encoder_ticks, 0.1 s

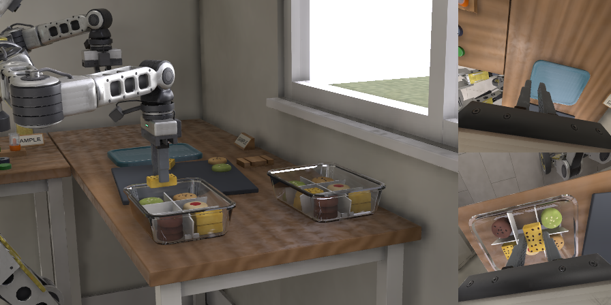R joints 113 100 -112 124 -93 93 33, 291 -416 891, 0 0 -100, 14 99 0, 33. L joints 95 59 -80 107 96 -103 -50, 420 272 981, 0 0 -100, 99 -15 0, 15. Torso joints 352. Base. Camera -290 -1747 1268, 48 85 -22, 87 -49 -3
3332,3189,779,3463,994,3105,2420,33,3127,2721,1139,3260,3144,877,1478,15,352,0,0,2048

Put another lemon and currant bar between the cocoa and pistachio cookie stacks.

3323,3232,790,3449,981,3113,2369,32,3127,2721,1140,3259,3144,877,1478,15,352,0,0,2048
